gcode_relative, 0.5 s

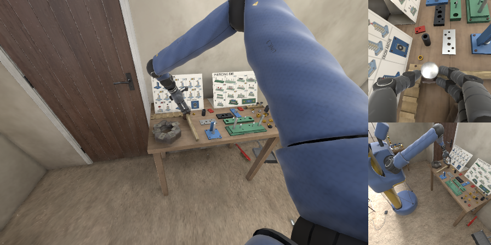R 878 -220 914, 15 -48 -86, -98 2 -19, 38, tips 0 -32 177, 15 30 178, -15 27 177. Base. Head -14 38. Camera 140 -24 1382, 76 -19 -62, -24 -97 0

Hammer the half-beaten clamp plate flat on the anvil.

G91 G1 X0.0 Y0.0 Z0.0 A0.0 B0.0 C0.0 S67.2
M100 (thumb) 0.0 -14.8 0.3
M100 (index) 0.0 15.8 0.2
M100 (middle) 0.0 17.4 1.1
